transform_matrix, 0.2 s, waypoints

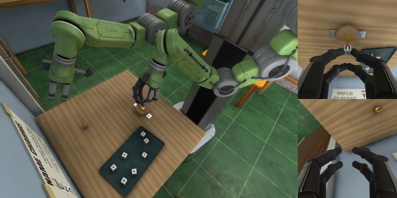R 760 -188 130, 40 -14 -91, 34 94 0, 22, tips 18 -19 147, 18 19 147, -18 19 147, -18 -19 147. L 497 -25 84, 41 6 -91, -15 99 0, 9, tips 18 13 146, 18 -13 146, -18 -5 142, -18 5 142. Base. Camera 735 281 571, -43 -47 -77, -81 58 9
right matrix: -0.853 0.337 0.398 0.760 0.307 0.942 -0.140 -0.188 -0.422 0.003 -0.907 0.130; gripper: 0.022; thumb: 0.018 -0.019 0.147; index: 0.018 0.019 0.147; middle: -0.018 0.019 0.147; ring: -0.018 -0.019 0.147
left matrix: -0.898 -0.149 0.414 0.497 -0.134 0.989 0.064 -0.025 -0.419 0.002 -0.908 0.084; gripper: 0.009; thumb: 0.018 0.013 0.146; index: 0.018 -0.013 0.146; middle: -0.018 -0.005 0.142; ring: -0.018 0.005 0.142
base: 0.000 0.000 0.000

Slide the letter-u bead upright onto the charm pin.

right gripper: 0.023; ring: -0.018 -0.018 0.147
left matrix: -0.898 -0.148 0.414 0.496 -0.134 0.989 0.064 -0.024 -0.419 0.002 -0.908 0.078; gripper: 0.000; thumb: 0.018 -0.011 0.133; index: 0.018 0.021 0.125; middle: -0.018 0.021 0.126; ring: -0.018 -0.020 0.127
